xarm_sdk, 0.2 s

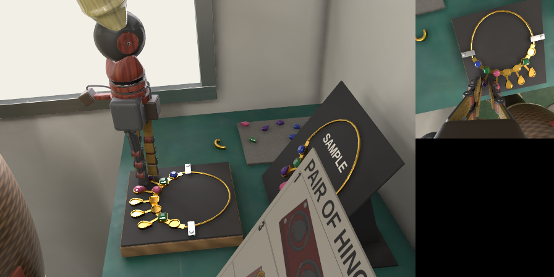R 319 277 53, 0 0 -100, 19 -98 1, 18. Camera 660 -314 567, -27 79 -55, 96 29 -6
arm.set_servo_cartesian([318.9, 277.3, 53.2, 179.7, -0.1, 10.8])
arm.set_gripper_position(113)

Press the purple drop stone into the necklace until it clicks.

arm.set_servo_cartesian([319.0, 278.2, 59.5, 179.7, -0.1, 10.8])
